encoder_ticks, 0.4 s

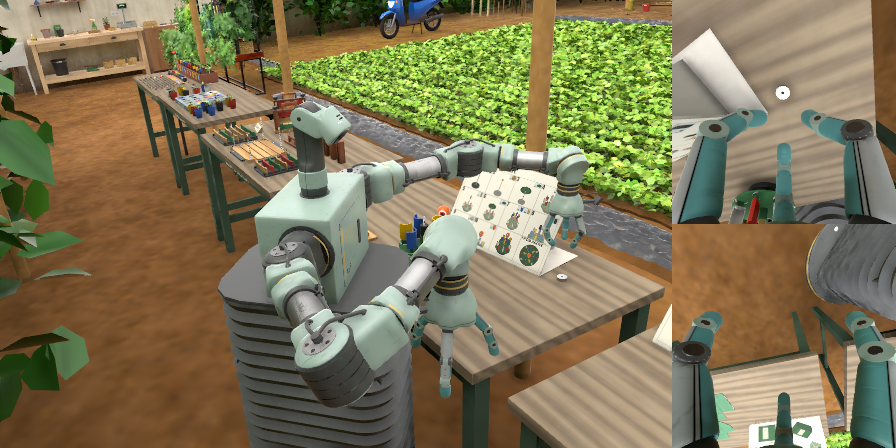R joints 101 62 -76 126 -121 134 108, 368 -290 277, 1 0 -100, -1 100 0, 142, tips 0 -82 147, 71 41 147, -71 41 147. L joints 92 48 -97 51 -118 105 -67, 592 482 140, 0 0 -100, 80 -61 0, 46, tips 0 31 147, 27 -15 146, -27 -15 147. Torso joints 320. Base. Camera 478 -1120 942, -31 85 -42, 95 30 -9
3202,2750,1181,3482,669,3568,3271,142,0,-82,147,71,41,147,-71,41,147,3100,2589,942,2624,700,3242,1281,46,0,31,147,27,-15,146,-27,-15,147,320,0,0,2048

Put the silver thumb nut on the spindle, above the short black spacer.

3202,2750,1181,3482,669,3568,3271,142,0,-82,147,71,41,147,-71,41,147,3006,2547,962,2512,741,3147,1158,46,0,31,147,27,-16,146,-27,-15,147,320,0,0,2048
